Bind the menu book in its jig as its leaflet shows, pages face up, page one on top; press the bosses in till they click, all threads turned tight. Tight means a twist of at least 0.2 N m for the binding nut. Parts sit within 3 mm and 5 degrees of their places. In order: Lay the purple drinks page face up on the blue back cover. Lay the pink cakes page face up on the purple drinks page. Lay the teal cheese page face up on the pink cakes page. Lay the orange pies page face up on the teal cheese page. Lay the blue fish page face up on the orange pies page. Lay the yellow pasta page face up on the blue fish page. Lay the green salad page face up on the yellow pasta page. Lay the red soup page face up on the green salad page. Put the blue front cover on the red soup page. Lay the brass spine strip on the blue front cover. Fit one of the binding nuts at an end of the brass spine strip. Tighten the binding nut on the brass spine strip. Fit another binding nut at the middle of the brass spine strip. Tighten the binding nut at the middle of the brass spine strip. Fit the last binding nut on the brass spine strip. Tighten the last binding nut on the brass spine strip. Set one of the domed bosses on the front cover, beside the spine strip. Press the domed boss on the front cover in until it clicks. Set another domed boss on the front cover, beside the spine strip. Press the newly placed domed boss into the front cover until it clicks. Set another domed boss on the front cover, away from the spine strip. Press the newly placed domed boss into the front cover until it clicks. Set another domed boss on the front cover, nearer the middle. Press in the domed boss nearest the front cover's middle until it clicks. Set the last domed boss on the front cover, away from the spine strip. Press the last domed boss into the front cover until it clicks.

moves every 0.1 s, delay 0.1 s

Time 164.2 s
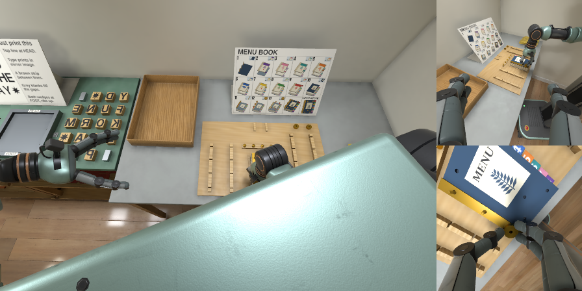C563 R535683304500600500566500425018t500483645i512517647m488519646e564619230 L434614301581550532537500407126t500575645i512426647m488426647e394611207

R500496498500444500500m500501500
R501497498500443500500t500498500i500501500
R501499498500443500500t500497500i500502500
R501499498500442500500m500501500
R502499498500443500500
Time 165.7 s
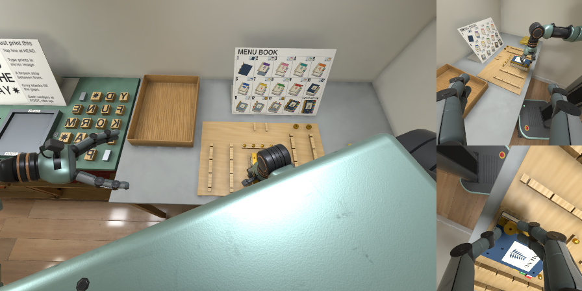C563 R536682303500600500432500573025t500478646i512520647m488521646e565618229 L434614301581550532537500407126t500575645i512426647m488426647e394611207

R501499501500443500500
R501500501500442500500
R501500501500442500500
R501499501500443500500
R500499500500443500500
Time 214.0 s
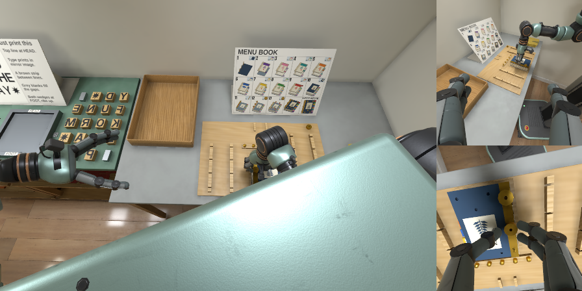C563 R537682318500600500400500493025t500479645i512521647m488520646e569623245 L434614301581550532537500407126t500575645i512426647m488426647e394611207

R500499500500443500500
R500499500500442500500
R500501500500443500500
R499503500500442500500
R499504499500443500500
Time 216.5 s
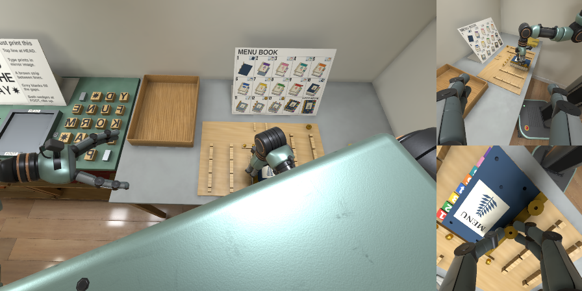C563 R537684318501600500414500448013t500485645i512515646m488515646e568623245 L434614300581550532537500407126t500575645i512426647m488426647e394610207

R501499498500558500500i500484493m500484493
R501499498500558500500
R501499498501557500500
R500498498501557500500
R500498498500557500500
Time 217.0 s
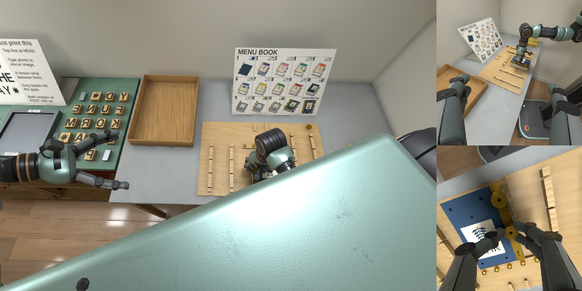C563 R537684317500600500413500549013t500485644i512515646m488515646e568623244 L434614301581550532537500407126t500575645i512426647m488426647e394611207

R500499499500557500500t500515494i500489496m500488496
R500499499500557500500t500517492i500487495m500487495
R500498499501556500500i500486494m500486494
R500499499501557500500t500515493i500488495m500488495
R500499499500557500500t500518491i500486494m500486494
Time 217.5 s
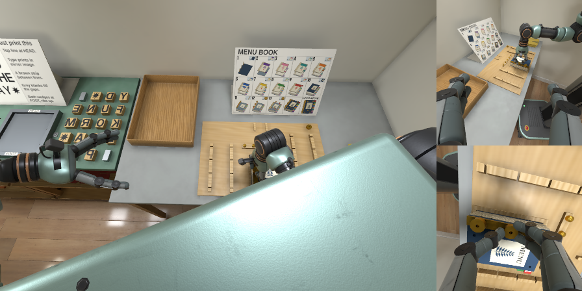C563 R536684317501600500499500600013t500485645i512515646m488515646e568623244 L434614301581550532537500407126t500575645i512426647m488426647e394611207

R500498499500557500500t500516493i500488495m500488495
R500499500500556500500t500518491i500486494m500486494
R500499500501557500500t500520490i500484493m500484493
R500498500501557500500t500519491i500485494m500485494
R501498500500556500500t500520490i500484494m500484494
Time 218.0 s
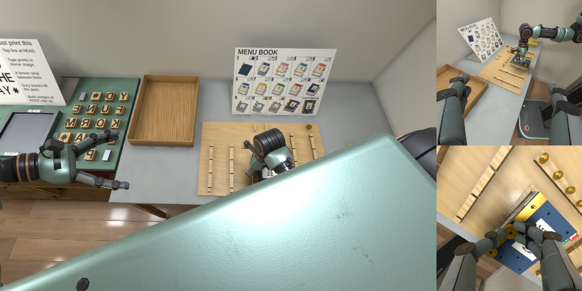C563 R536684317501600500587499550013t500485645i512515646m488515646e567623244 L434614300581550532537500407126t500575645i512426647m488426647e394610207

R501498500500556500500
R501499500501557500500t500518491i500486494m500486494
R501499500501558500500t500520490i500485493m500485493
R501498500500556500500
R501498500500555500500m500485494
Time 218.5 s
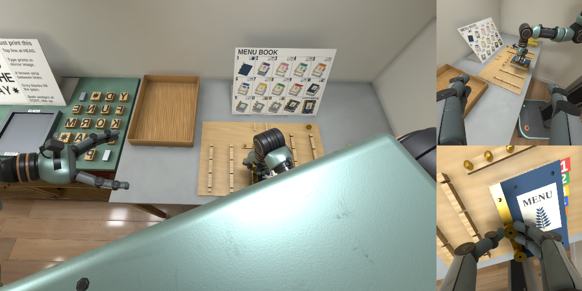C563 R536684318501600500586500449013t500485645i512514646m488515646e567624245 L434614300581550532537500407126t500575645i512426647m488426647e394610207

R501498500500539500500
R501498500500518500500
Rt500517492i500487495m500487495
Rt500513494i500490496m500490496
hold
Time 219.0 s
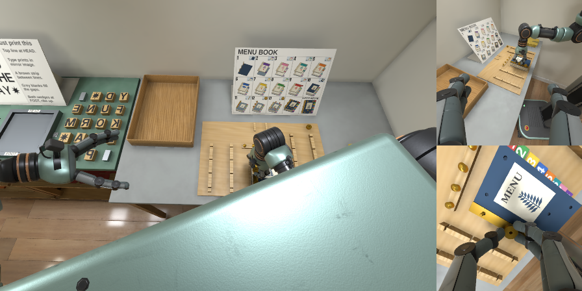C563 R536684318501600499554499416013t500485645i512515646m488516646e567624245 L434614300581550532537500407126t500575645i512426647m488426647e394610207

Rm500489496
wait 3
R500497499501499500500t500509496i500493497m500493497
R500497499501498500500t500502499i500498499m500498499
R500497499500492501500t500499500i500501500m500501500
R500496499500483501500t500498500i500502500m500502500
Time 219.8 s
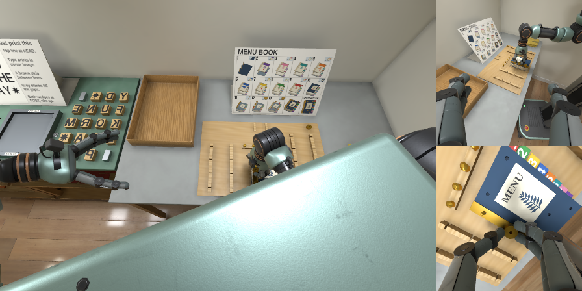C563 R536684318500600500559500419016t500483645i512517646m488517646e567624245 L434614301581550532537500407126t500575645i512426647m488426647e394611207

R500495499500467500500t500497500i500503500m500503500
R500495499500452500500
R500496498500444500500
R501497498500442500500t500498500i500501500
R501498498500442500500i500501500
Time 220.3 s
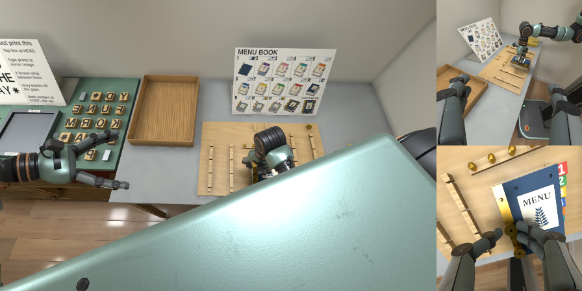C563 R535682318500600500600500490022t500480645i512519646m488520646e567623245 L434614301581550532537500407126t500575645i512426647m488426647e394611207

R501498498500442500500m500501500
R501499497500442500500t500499500i500501500
R502499498500441500500
R502500499500442500500
R502500499500442500500
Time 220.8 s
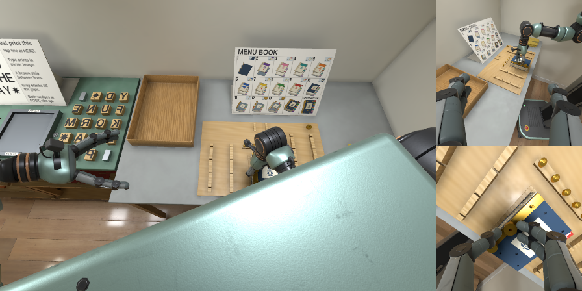C563 R536682317500600500556500583025t500479645i512521646m488521646e568623244 L434614301581550532537500407126t500575645i512426647m488426647e394611207

R502499499500443500500
R502499499500443500500
R502499499500443500500
R502500499500443500500
R502499500500442500500
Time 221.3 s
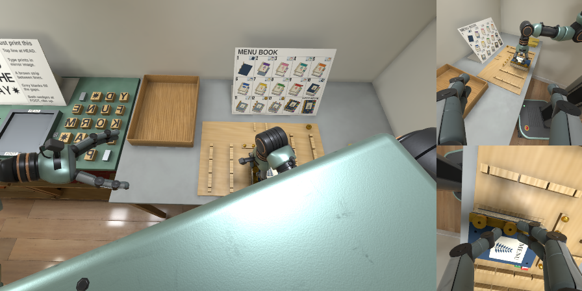C563 R536682317500600500455500589025t500479645i512521646m488521646e569623244 L434614301581550532537500407126t500575645i512426647m488426647e394611207

R502499500500442500500
R501499501500442500500
R501500501500443500500
R501500500500443500500
R501499500500443500500
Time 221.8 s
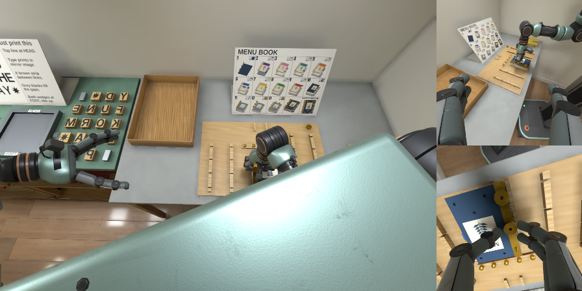C563 R537682318500600500400500504025t500479645i512521646m488521646e569623245 L434614301581550532537500407126t500575645i512426647m488426647e394611207

R500499500500442500500
R500499501500443500500
R500500500500443500500
R500501500500443500500
R499503500500443500500
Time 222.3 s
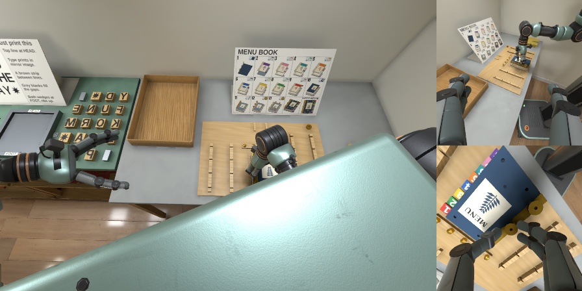C563 R536682318500600500449500414025t500479645i512521646m488521646e569623246 L434614301581550532537500407126t500575645i512426647m488426647e394611207

R499503500500443500500
R499504499500443500500
R500503499500459500500
R501501499500482500500
hold
